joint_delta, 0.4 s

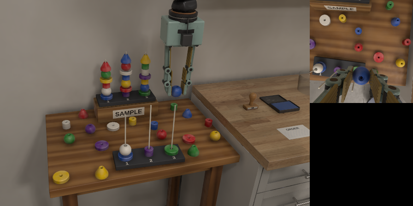R joints -26 36 106 -1 37 31, 703 330 257, 2 0 -100, -7 -100 0, 41. Torso joints 253. Base. Camera -197 729 720, 83 -30 -47, -31 -95 5

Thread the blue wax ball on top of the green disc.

R470481539508490523494 B500500500
